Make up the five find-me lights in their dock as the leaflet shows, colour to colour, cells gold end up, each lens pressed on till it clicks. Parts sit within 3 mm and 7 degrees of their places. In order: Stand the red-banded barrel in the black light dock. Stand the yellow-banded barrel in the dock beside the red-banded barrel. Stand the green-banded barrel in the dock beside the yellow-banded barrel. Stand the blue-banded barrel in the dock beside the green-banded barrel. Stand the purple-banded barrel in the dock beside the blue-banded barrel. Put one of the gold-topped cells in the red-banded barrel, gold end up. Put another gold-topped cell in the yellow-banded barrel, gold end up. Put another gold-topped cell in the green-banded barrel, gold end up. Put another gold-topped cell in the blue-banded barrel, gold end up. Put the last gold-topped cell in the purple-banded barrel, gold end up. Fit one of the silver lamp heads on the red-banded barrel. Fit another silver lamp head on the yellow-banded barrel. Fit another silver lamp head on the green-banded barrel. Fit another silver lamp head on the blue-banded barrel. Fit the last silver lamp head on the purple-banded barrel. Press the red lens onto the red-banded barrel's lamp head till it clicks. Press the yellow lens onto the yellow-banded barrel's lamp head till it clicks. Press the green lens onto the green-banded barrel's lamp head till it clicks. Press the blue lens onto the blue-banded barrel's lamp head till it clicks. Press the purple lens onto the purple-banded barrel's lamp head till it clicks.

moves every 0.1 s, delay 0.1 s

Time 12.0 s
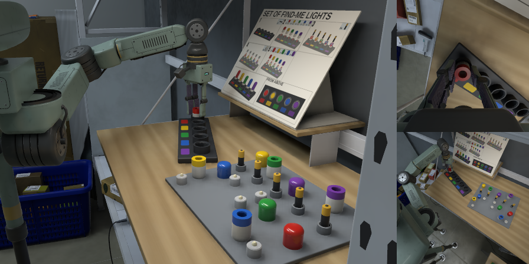C519 R497578535500600500567500426039e410541528

hold
hold
R500495500
R500487499
R500478492
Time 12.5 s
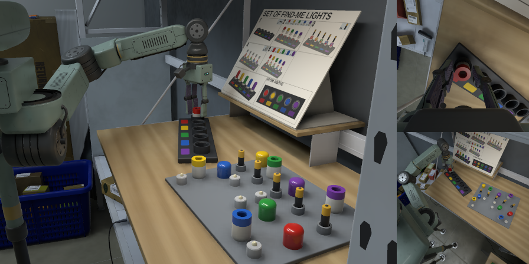C519 R497577535500600500567500426043e410540528

R500472481
R501475467
R501485453
R501495445
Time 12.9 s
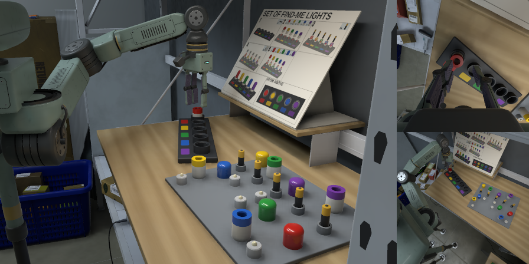C519 R497567526500600501567500426043e411535526

R501499443e504489495
R501499443e506488494
R501499443e510488494
R501499444e513489494
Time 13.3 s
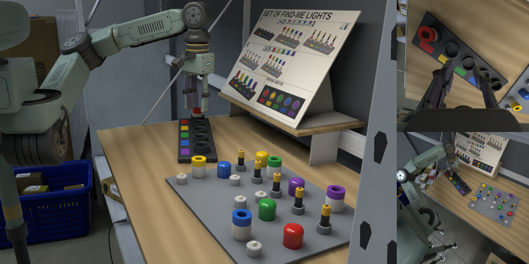C519 R497566502500600501567501426043e414530523

R501499442e520496496
R501499442e526503498
R501499443
R501499443
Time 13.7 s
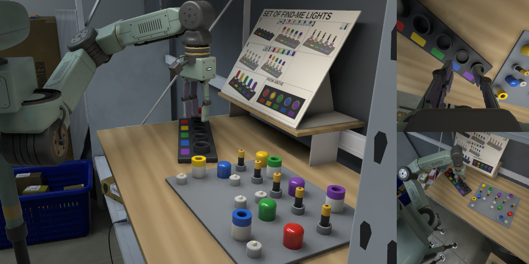C519 R498566479500600501567501426043e423528521

R500499443e533498490
R501499443e536500489
R502500444e540502486
R501502447e540502485
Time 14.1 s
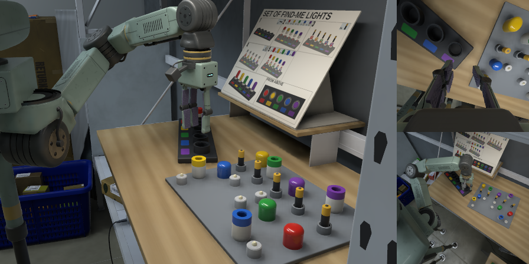C519 R498566456500600501567501426043e437527516

R500507455
R501513469e523505491
R500517484e519516498
R500516494e514521504
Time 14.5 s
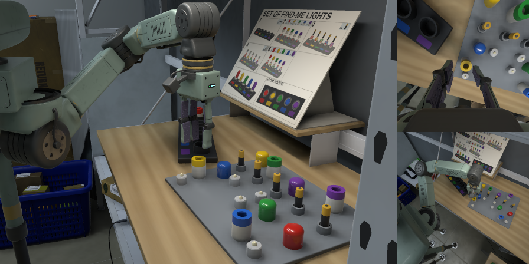C519 R498568440500600501567501426043e447527511

R500510499
R500504500
hold
hold
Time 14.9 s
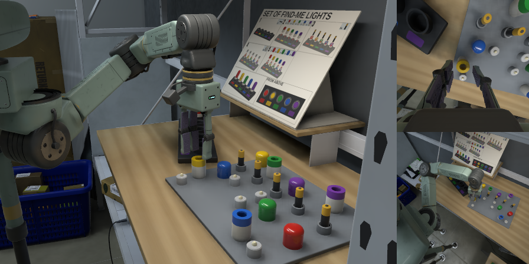C519 R498573439500600500567500426043e451533512

R500505500
R500511500
R500514500
R500513500
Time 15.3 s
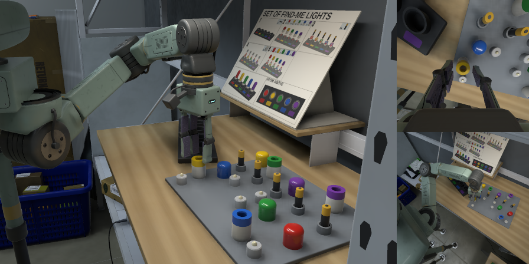C519 R498576439500600500567500426043e451534513

R500511500
R501508500
R500504500
R500502500
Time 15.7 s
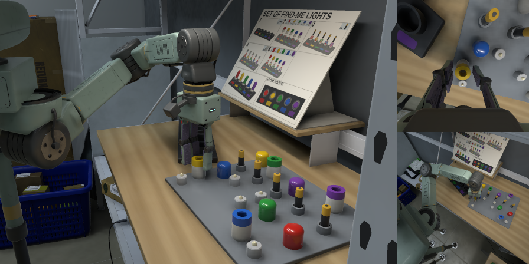C519 R498580439500600500567500426043e451536514

hold
hold
R500500500500500500479
hold
hold
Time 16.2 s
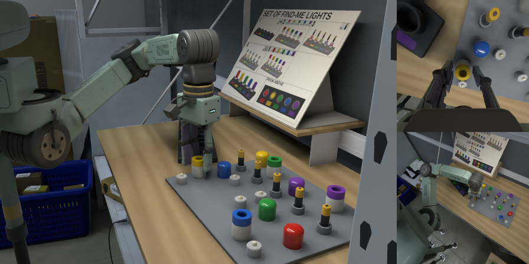C519 R498580439500600500567500426042e451536514

hold
hold
hold
hold
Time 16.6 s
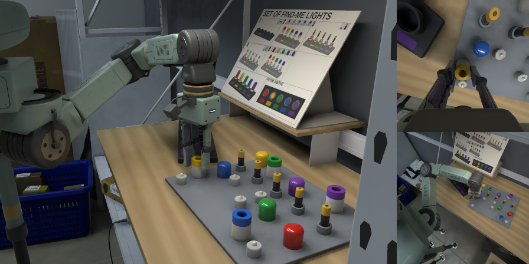C519 R498580439500600500567500426030e451536514

hold
R500495500
R500486500
R500474503
R500465510
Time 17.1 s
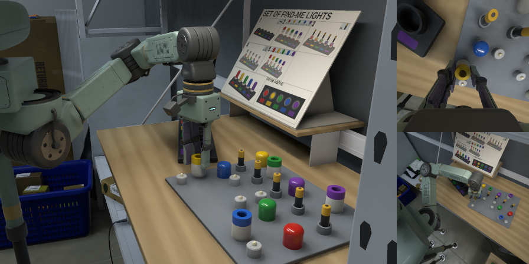C519 R498576439500600500567500426030e451534513

R500467524
R500477542
R499488554
R499493559e467511520
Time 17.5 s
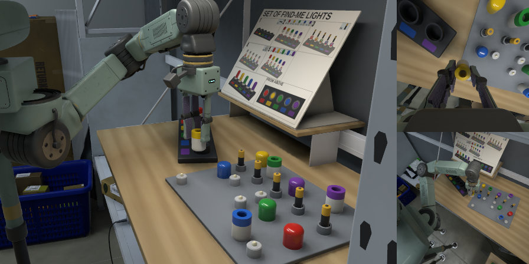C519 R498564451500600500567500426030e442535518

R500494558e461498514
R500494559e463497511
R499495559e465496508
R500495559e468495506
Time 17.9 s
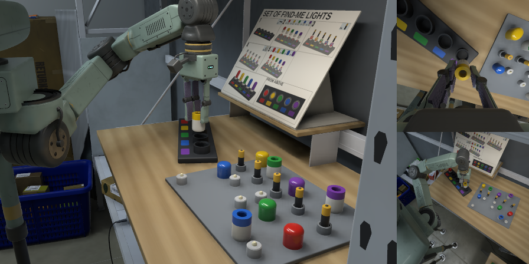C519 R498562475500600499567500426030e428535523

R500495560e473498505
R500494558e477496502
R500495559e479493499
R500494558e485496500
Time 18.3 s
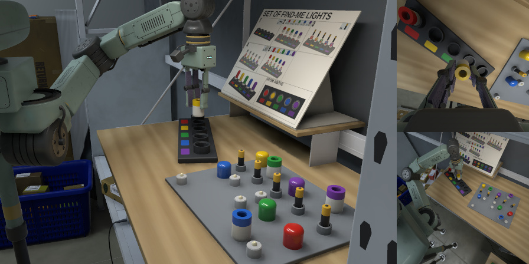C519 R498560496500600499567500426030e419534525

R499500551e491504503
R500511537e494509505
R500517521e496509504
R501515509
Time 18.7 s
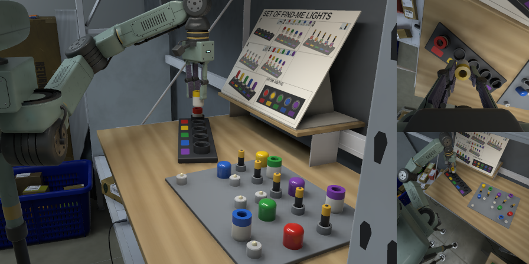C519 R497561518500600500567500426030e414536526

R501510502
R500506500
R500503500
hold
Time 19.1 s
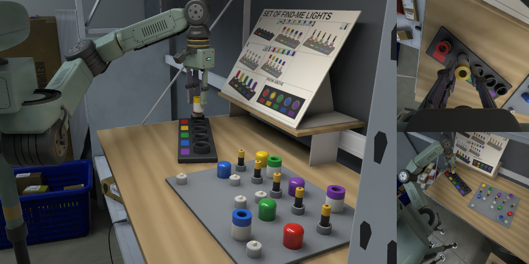C519 R498565519500600500567500426030e414537526

hold
R500500499
hold
R500503499
R500509500
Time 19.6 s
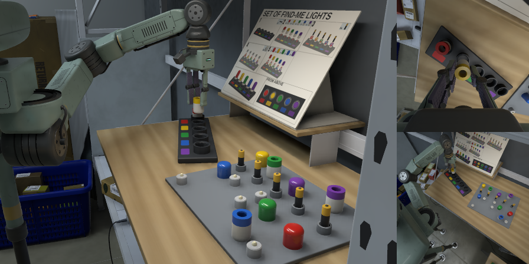C519 R498565519500600500567500426030e414538527

R500514500
R500517500e495504502
R500516500e494498500
R500513500e494496499
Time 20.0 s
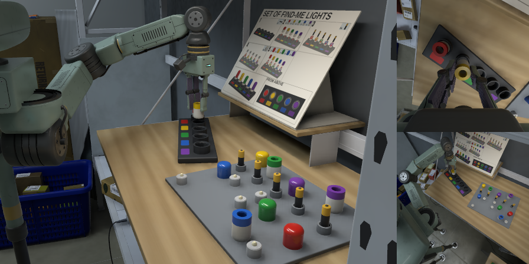C519 R498570519500600500567500426030e413539527

R500511500e495497499
R500512500e496500500
R500511500
R500509500
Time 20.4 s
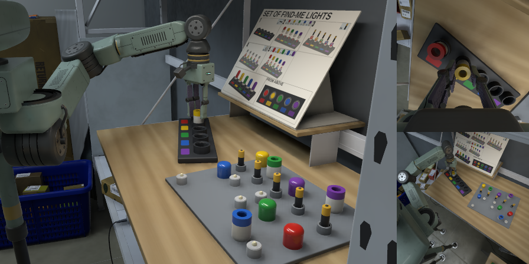C519 R498576519500600500567500426030e411538527

R500505500
R500502500
hold
hold
R500500500
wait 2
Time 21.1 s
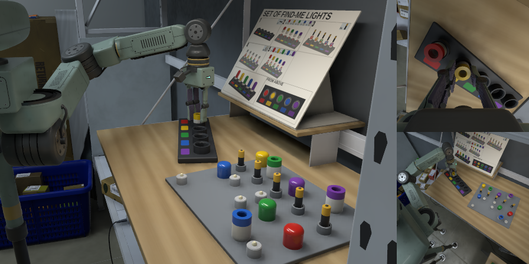C519 R498578519500600500567500426030e411539527

hold
R500500500500500500514
R500500500500500500513
hold
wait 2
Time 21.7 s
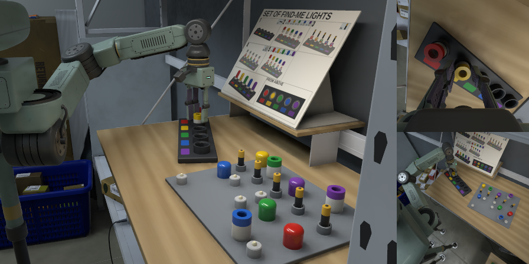C519 R498578519500600500567500426043e411539527

hold
R500497500
R500490500
R501482496
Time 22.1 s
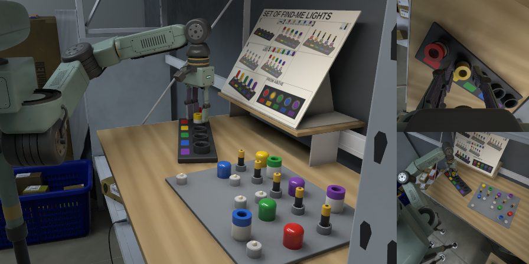C519 R498577519500600500567500426043e411539527

R506474487
R512474476
R519483464
R524492454
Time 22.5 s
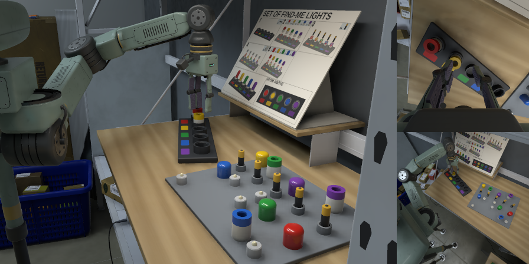C519 R502567510500600500567500426043e417533524

R526497452
R526498452e533488487
R526498451
R525498451
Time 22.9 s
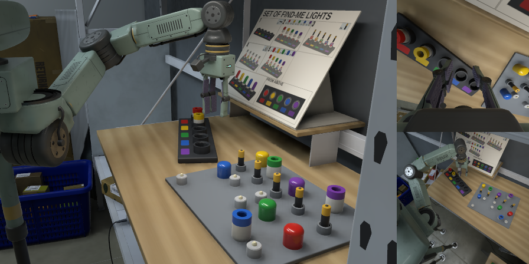C519 R513566490500600501567501426043e431528519

R525498452
R525498452e541503484
R525498451e543507482
R526499451e541503478
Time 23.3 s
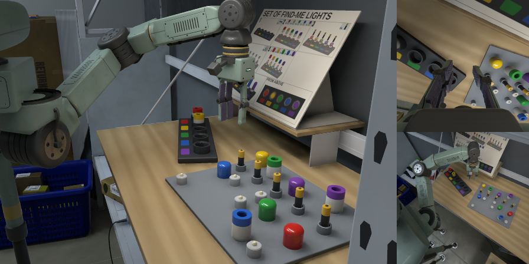C519 R523565470500600500567501426043e447528512

R526498451e537496473
R526497450e536495470
R525498451e534496468
R523501456e530498469
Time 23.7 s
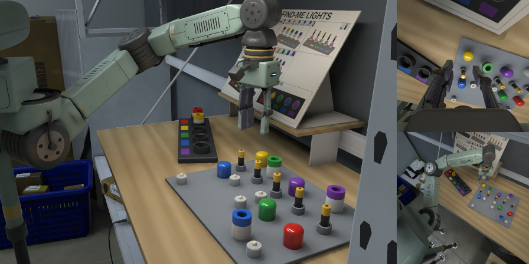C519 R532564452500600501567501426043e459527503

R519507463
R514513473
R508516485
R503514495
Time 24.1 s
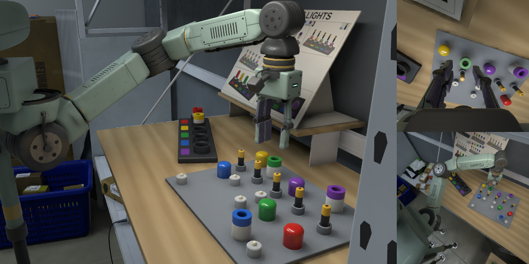C519 R539568438500600501567501426043e470528492

R501510500
R500506500
hold
hold
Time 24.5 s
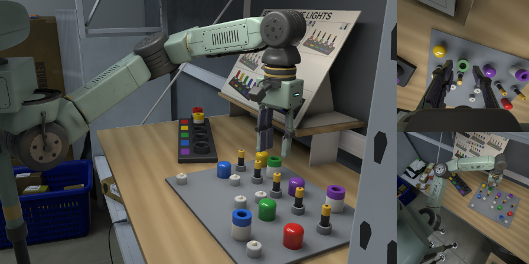C519 R540571438500600500567500426043e471530493

hold
R501506501
R501512501
R501516501
R500516500
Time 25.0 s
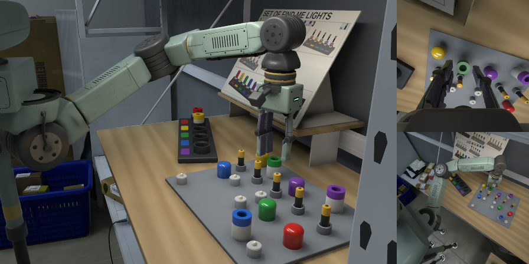C519 R540575438500600500567500426043e471531494

R500514499
R500510499
R500506500
hold
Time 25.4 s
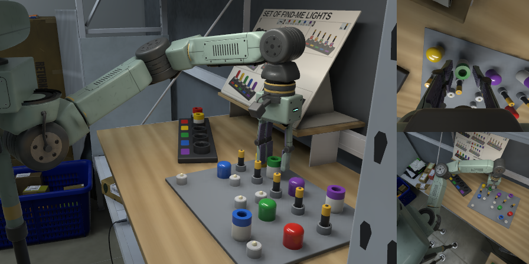C519 R540579438500600500567500426043e471533494

R500500500
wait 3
R500500500500500500479
hold
hold
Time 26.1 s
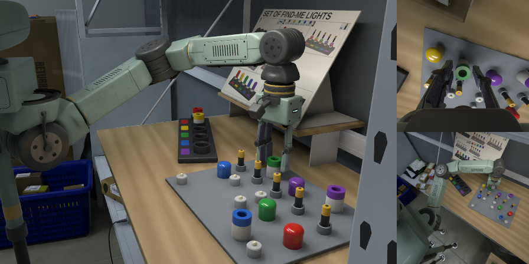C519 R540580438500600500567500426042e471533495

hold
hold
hold
hold
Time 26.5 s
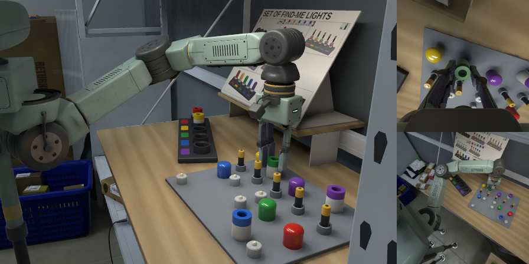C519 R540580438500600500567500426030e471533495

hold
R500496500
R500488500
R500476501
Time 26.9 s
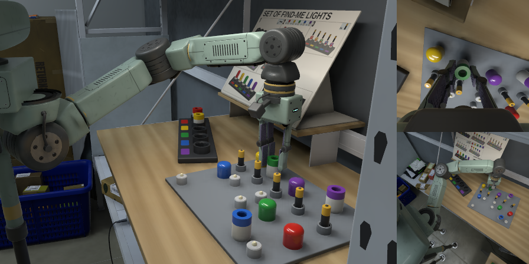C519 R540578438500600500567500426030e471533494

R499465501
R495461508
R488466519
R480477531500500501490
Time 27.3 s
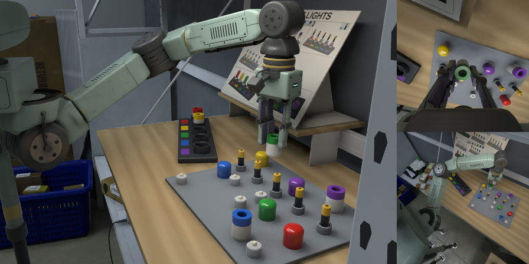C519 R538563441500600500567500426030e468527494

R474488540e468494528
R471495546e463497532
R470498546
R470498546
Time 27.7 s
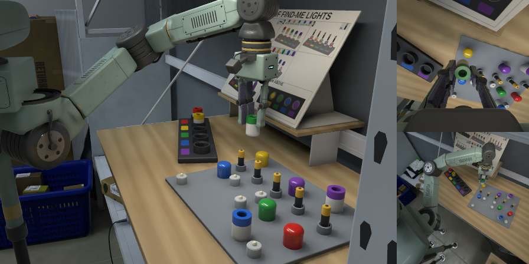C519 R527560458500600500567500426030e454525506

R470498547
R471498547
R471498546
R470498547500500500500
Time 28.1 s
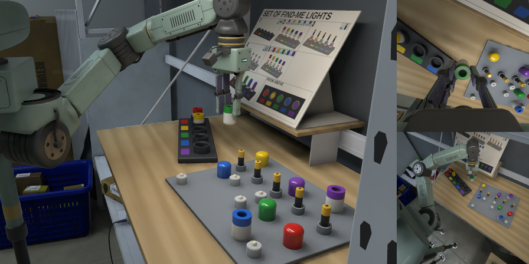C519 R514559478500600500567500426030e438528516

R471498546
R471499545e463507514
R472499543e465506511
R477505535
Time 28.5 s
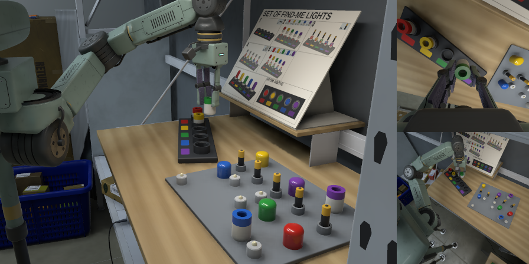C519 R503558496501600500567499426030e423532523

R484514525
R493518513
R498514505
R499507501
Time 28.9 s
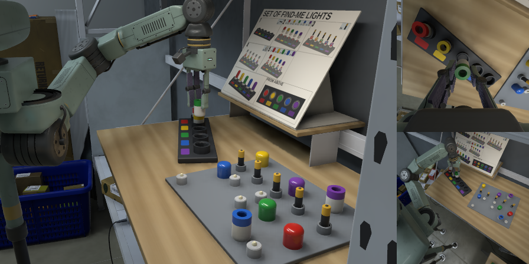C519 R498564503500600500567500426030e418536525

R500504499
R500503500
hold
hold
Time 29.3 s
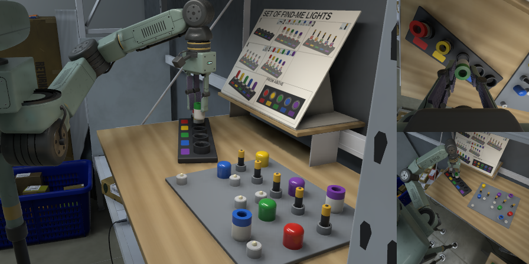C519 R498565503500600500567500426030e417537526

hold
R500506499
R500512499
R500516499
R500516500
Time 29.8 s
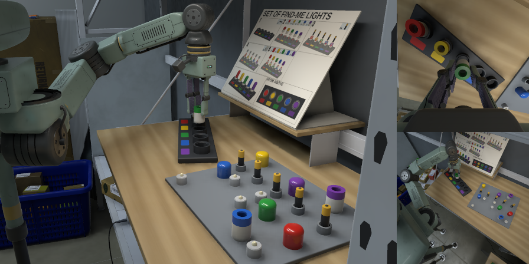C519 R498568503500600500567500426030e417538527

R500515500
R500512500
R500511500
R500512500
